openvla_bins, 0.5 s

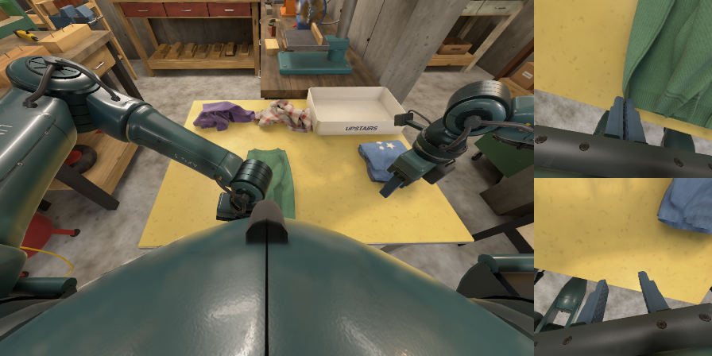R 303 22 433, 0 59 81, 88 -39 28, 45. L -75 126 480, -24 58 78, 97 17 17, 3. Base. Head 0 54. Camera 1323, 0 -58 -81

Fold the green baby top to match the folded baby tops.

128 128 128 128 128 128 104 151 132 134 132 87 148 13 128 128 128 128 128
